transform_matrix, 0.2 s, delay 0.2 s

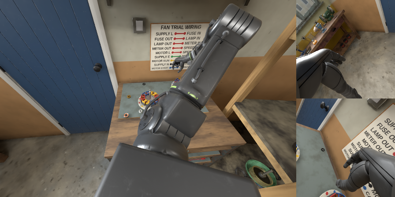R 55 -768 1064, 16 -13 -98, 84 -51 20, 20, tips 12 17 104, 13 62 106, 6 36 62, -8 34 55, -18 33 50. L 504 262 1066, 0 0 -100, -100 0 0, 81, tips 13 10 103, 18 -89 104, 3 -90 105, -11 -90 102, -24 -88 86. Base. Head -75 43. Camera 72 -81 1406, 19 -71 -68, -97 -26 0
right matrix: 0.520 0.839 0.159 0.055 0.853 -0.505 -0.127 -0.768 -0.026 0.202 -0.979 1.064; gripper: 0.020; thumb: 0.012 0.017 0.104; index: 0.013 0.062 0.106; middle: 0.006 0.036 0.062; ring: -0.008 0.034 0.055; little: -0.018 0.033 0.050
left matrix: 0.001 -1.000 -0.001 0.504 -1.000 -0.001 0.001 0.262 -0.001 0.001 -1.000 1.066; gripper: 0.081; thumb: 0.013 0.010 0.103; index: 0.018 -0.089 0.104; middle: 0.003 -0.090 0.105; ring: -0.011 -0.090 0.102; little: -0.024 -0.088 0.086
base: 0.000 0.000 0.000
head: -1.310 0.751

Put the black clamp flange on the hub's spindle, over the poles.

right matrix: 0.611 0.773 0.170 0.003 0.786 -0.618 -0.015 -0.758 0.093 0.143 -0.985 1.033; ring: -0.009 0.034 0.055
left matrix: 0.000 -1.000 0.000 0.504 -1.000 0.000 0.000 0.262 0.000 0.000 -1.000 1.066
head: -1.308 0.751
